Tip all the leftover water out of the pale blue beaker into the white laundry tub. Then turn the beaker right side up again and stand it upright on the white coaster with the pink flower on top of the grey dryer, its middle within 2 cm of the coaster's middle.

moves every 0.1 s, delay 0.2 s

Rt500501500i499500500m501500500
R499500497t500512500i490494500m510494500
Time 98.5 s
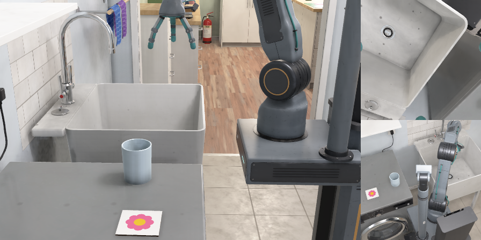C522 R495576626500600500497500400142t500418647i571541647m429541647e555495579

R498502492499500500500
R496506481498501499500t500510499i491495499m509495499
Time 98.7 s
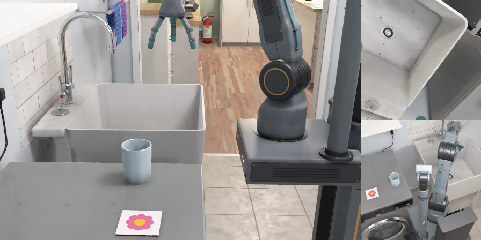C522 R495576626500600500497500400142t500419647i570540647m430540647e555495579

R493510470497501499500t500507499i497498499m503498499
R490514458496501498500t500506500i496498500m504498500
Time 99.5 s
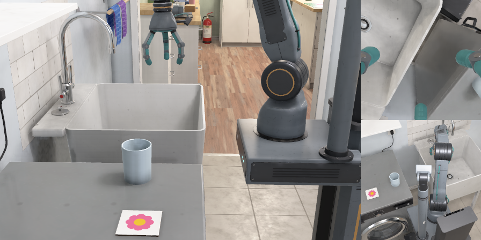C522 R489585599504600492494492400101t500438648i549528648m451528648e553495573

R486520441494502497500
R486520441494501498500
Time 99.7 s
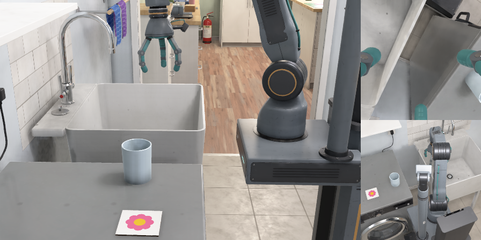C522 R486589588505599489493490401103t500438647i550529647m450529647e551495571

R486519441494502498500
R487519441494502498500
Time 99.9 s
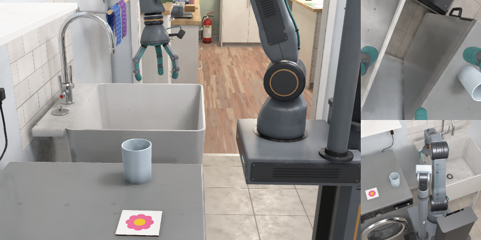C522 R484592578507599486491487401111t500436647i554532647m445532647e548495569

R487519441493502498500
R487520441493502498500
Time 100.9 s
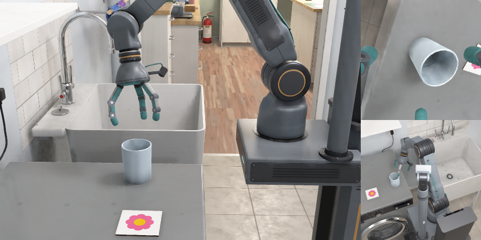C522 R473609529513595471485473405111t500436647i555532647m445532647e529504556

R499501494
R500499499499500500500
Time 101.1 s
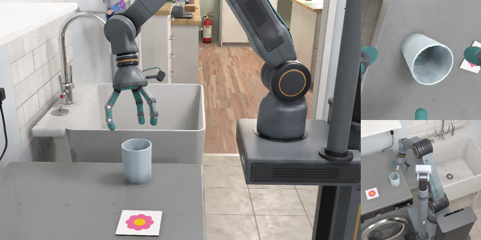C522 R472610525513594469485471405111t500436647i555532647m445532647e527505554

hold
R500499501
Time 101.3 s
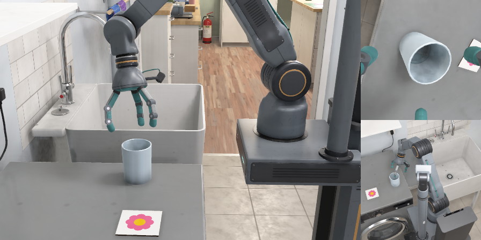C522 R472611524513594469484471406111t500436647i555532647m445532647e527505553

hold
hold
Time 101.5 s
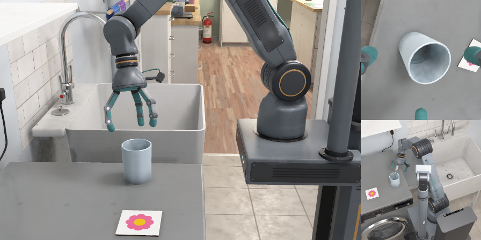C522 R472610524513594469485471406111t500436647i555532647m445532647e527505553

hold
hold
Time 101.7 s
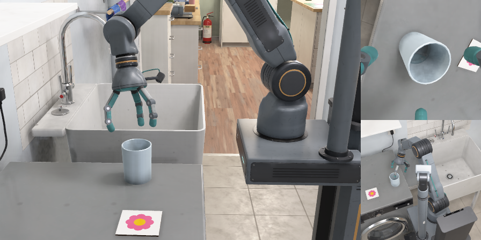C522 R471610524513594468485471406111t500436647i555532647m445532647e526506553

R501498502
hold
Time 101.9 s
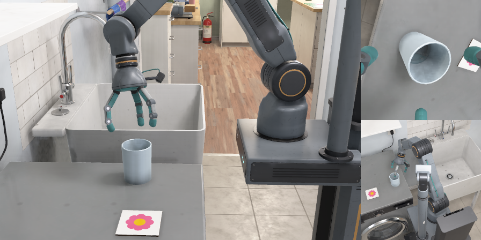C522 R471610524513594468485470406111t500436647i555532647m445532647e526506553

hold
hold
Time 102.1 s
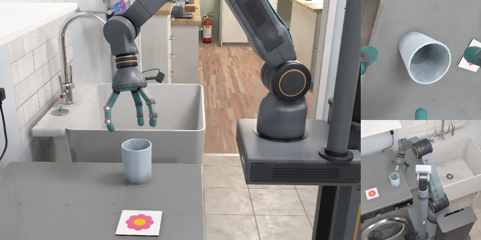C522 R471610524513594468485470406111t500436647i555532647m445532647e527506553

R500500499
R501502495
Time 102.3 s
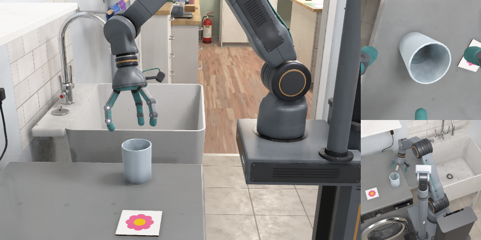C522 R472610525513594468485470406111t500436647i555532647m445532647e527505553

R502505490t500506500i496497500m504498500
R505513482
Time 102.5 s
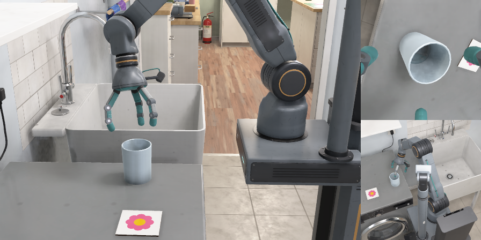C522 R472610524513594468485470406111t500436647i555532647m445532647e527505553

R506523477m504497500
R506533479t500501500i497498500m503498500
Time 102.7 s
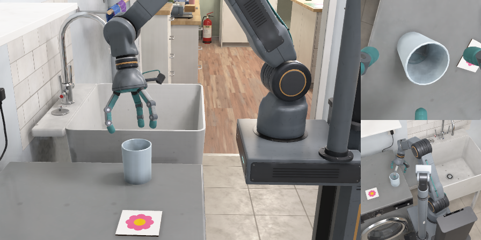C522 R472611522513594468484471406107t500439647i553531647m447531647e526506553

R505539486t500505500i492495500m508495500
R503537494t500501500i496498500m504498500
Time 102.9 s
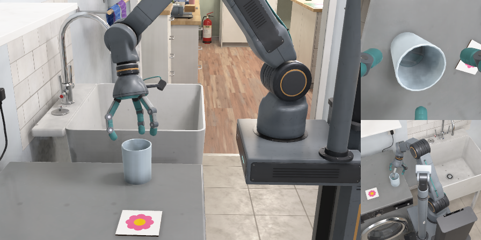C522 R473616518513594469485471406102t500442647i551530647m449530647e525507550

R502531498t500502500i496498500m504498500
R501520500t500502500
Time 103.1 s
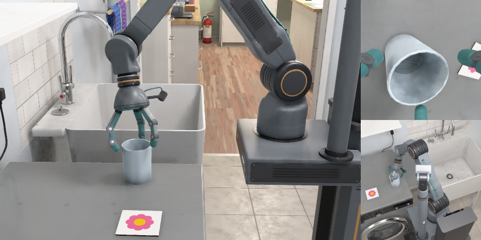C522 R474623516513594469485471406094t500444647i547527647m453527647e522509548

R501511501m501499500
R500505501t500499500
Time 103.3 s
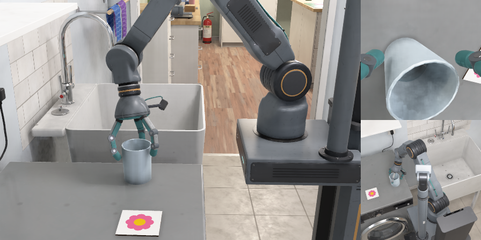C522 R474628515513594468484471406092t500444647i546527647m454527647e519512547

Rt500505499i491495499m509495499
Rt500502500i499500500m501500500
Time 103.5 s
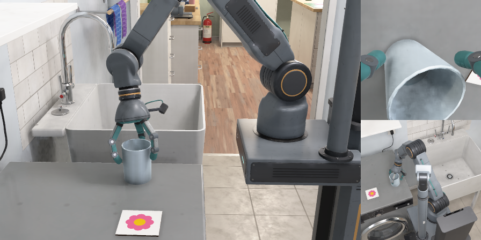C522 R474630515513594468485471406090t500446647i545526647m454526647e517513547

Rt500506500i494496500m506496500
Rt500505500i496498500
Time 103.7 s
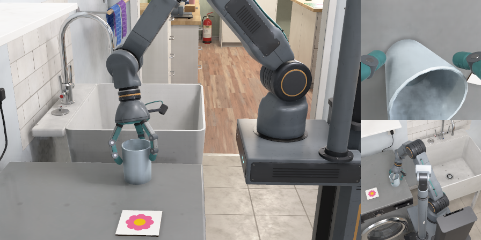C522 R474631515513594468485470406083t500447646i541524646m458524646e517513547

Rt500505500
Rt500505500i496498500m499500500
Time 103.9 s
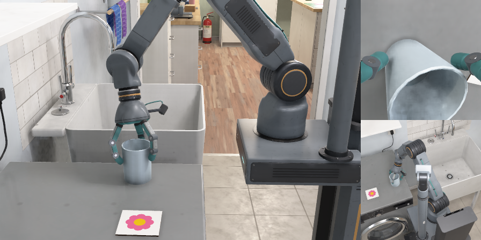C522 R474631515513594468485470406080t500450647i540523647m459524647e517513547

Ri494496499m506497499
Rt500510498i487492497m515492497
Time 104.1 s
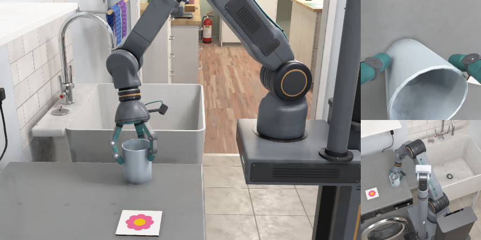C522 R474631515513594468485471406076t500452647i539522647m460523647e517513547

Rt500516497i480488494m523487494
Rt500516497
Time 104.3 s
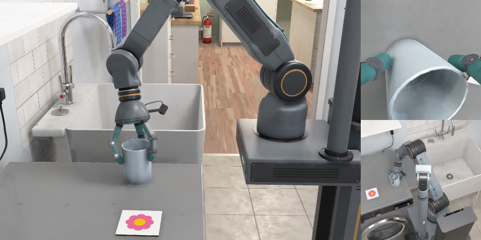C522 R474631515513594468485471406075t500453647i538522646m461523646e517513547

Rm520488495
hold
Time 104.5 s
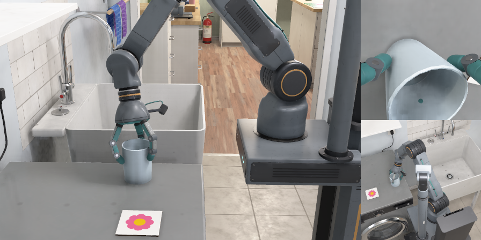C522 R474631515513594469485471406073t500453646i537521646m462522646e517513547

hold
R501493501
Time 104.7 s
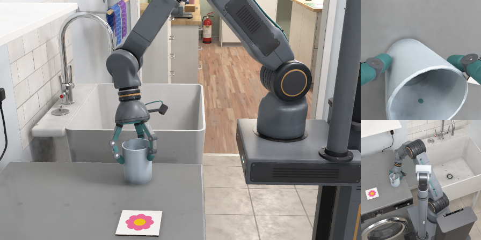C522 R474631515513594469485471406072t500453646i537521646m462522646e517513547

R501486501
R501475501
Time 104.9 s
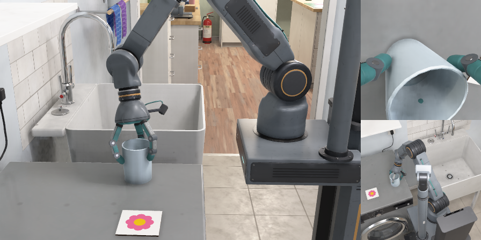C522 R474631515513594469485471406072t500453646i537521646m462522646e517513547

R501468501
R501469501
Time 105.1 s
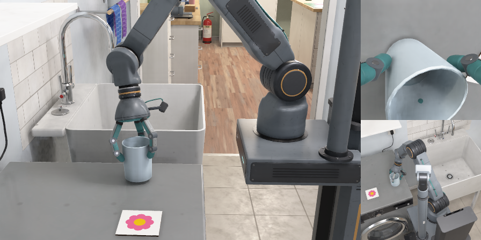C522 R474628516513594468484471406072t500453646i537521646m462522646e518512547

R500476500
R500486500
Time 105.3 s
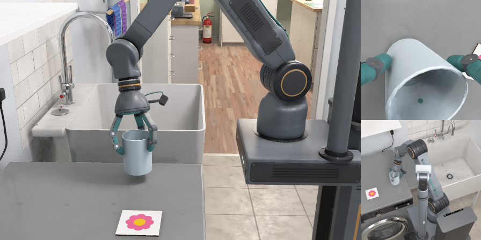C522 R474622516513594468484470406072t500453646i537521646m462522646e521510548

hold
hold
